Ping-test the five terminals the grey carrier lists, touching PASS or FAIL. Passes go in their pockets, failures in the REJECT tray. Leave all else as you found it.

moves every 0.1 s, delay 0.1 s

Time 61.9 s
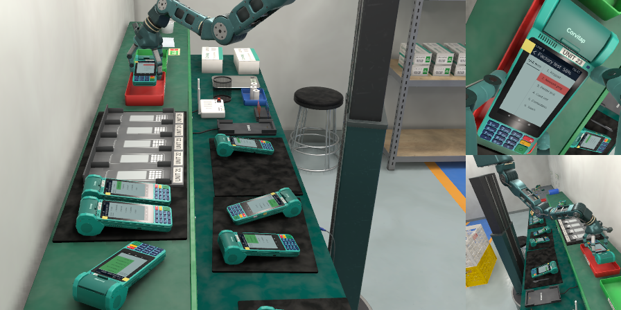C526 R429658738496598521599501511113t500441656i561535652m444532652e500608686

hold
R501506500500501500500
R501513500
R501515499
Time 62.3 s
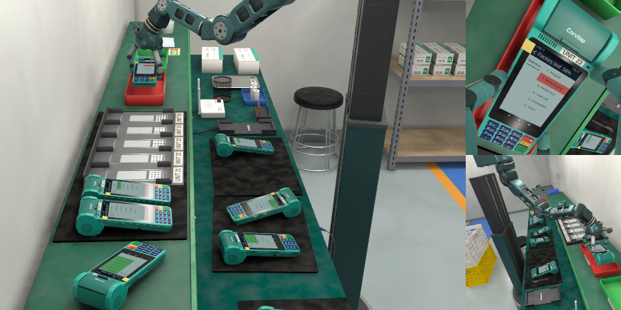C526 R429661738497598521600501510113t500441656i561535652m444532652e500608686

R501513499501500500500
R501513499
R500514500
R500512500
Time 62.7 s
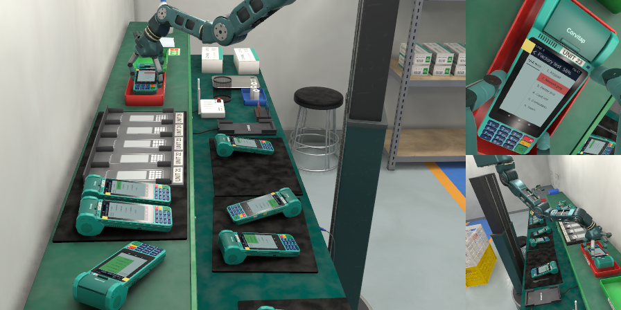C526 R429667738497598522600501510113t500441656i561535652m444532652e500609686

R500509499
R500507499
R500505499
R501502500
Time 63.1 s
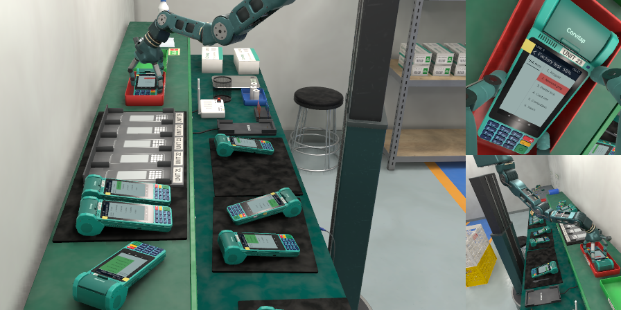C526 R429671738497598522600501510113t500441656i561535652m444532652e500608686

R500500500
hold
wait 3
R501501500t500521499i494496501m499500500
R501500500t500507500i498499500
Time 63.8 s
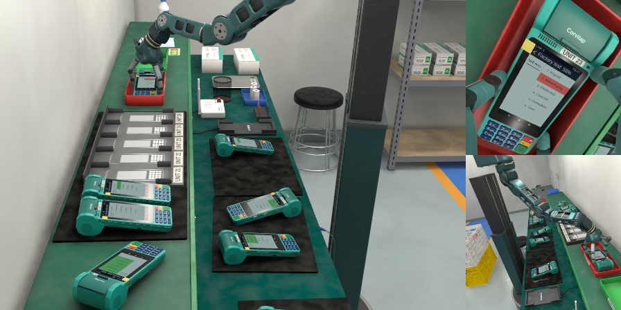C526 R429671738497597522600501510114t500441656i561535652m444533652e500608686

Rt500499500i501500500
Rt500499500i501501500
Rt500499500i502501500m499501500
hold
Rt500501500
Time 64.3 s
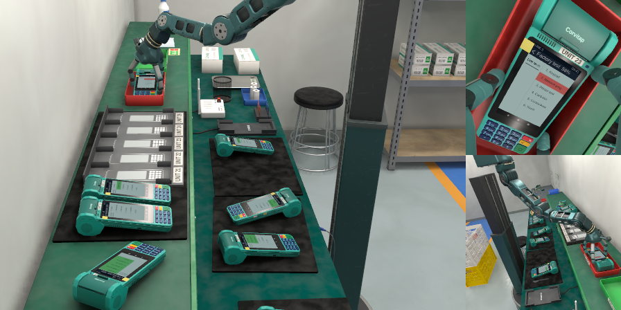C526 R429671738497597522600501510118t500438656i563536652m442533652e500608686

hold
hold
R501499500
Rt500502501i501501500
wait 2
Rt500493496i497498500
